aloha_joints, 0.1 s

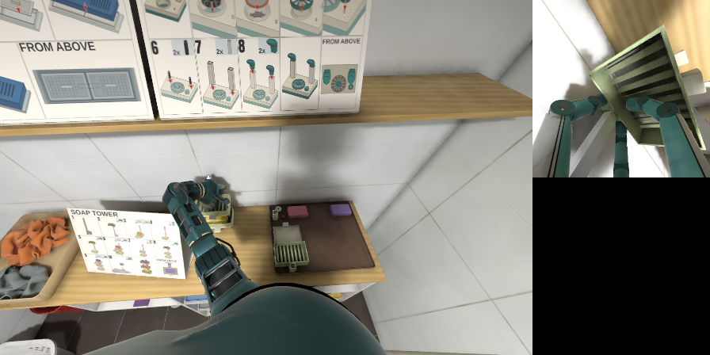R joints -54 36 67 -55 -86 -82, 514 377 985, 40 13 -91, -71 67 -22, 34, tips 0 -31 152, 15 9 150, -24 14 152. Torso joints 778. Base. Head 16 49. Camera 105 21 1671, 64 18 -75, 27 -96 0
[-0.935, 0.624, 1.163, -0.952, -1.505, -1.434, 0.23, 0.000, -0.031, 0.152, 0.015, 0.009, 0.150, -0.024, 0.014, 0.152, 0.778, 0.000, 0.000, 0.000, 0.276, 0.850]

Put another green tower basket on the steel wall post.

[-0.935, 0.626, 1.160, -0.951, -1.505, -1.434, 0.27, 0.000, -0.028, 0.152, 0.028, 0.016, 0.152, -0.023, 0.014, 0.153, 0.778, 0.000, 0.000, 0.000, 0.277, 0.850]
